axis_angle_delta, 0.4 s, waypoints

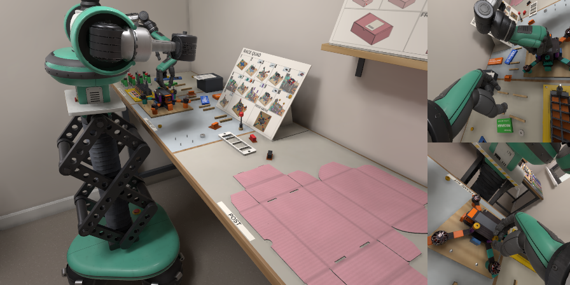R 323 152 93, 0 0 -100, -100 -6 0, 8, tips 15 34 124, 24 58 124, 6 57 124, -10 40 60, -21 39 54. L 382 354 184, 0 0 -100, -63 77 0, 21, tips 15 -22 125, 15 -72 125, 6 -43 74, -10 -40 66, -22 -39 60. Base. Camera -97 -1147 494, 41 78 -47, 89 -46 -1

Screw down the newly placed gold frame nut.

right position: -0.1 -0.2 0.0; rotation: 0.00 0.00 -1.00 35.3; gripper: 0.0; thumb: 0.1 0.9 -0.3; index: -0.1 -0.3 -0.1; middle: 0.0 -0.2 -0.1; ring: 0.0 0.1 -0.3; little: 0.0 0.1 -0.3
left position: 0.0 -0.1 0.0; gripper: 2.1; thumb: 0.0 0.0 0.0; index: 0.0 0.0 0.0; middle: 0.0 0.0 0.0; ring: 0.0 0.0 0.0; little: 0.0 0.0 0.0
base: 0.0 0.0 0.0
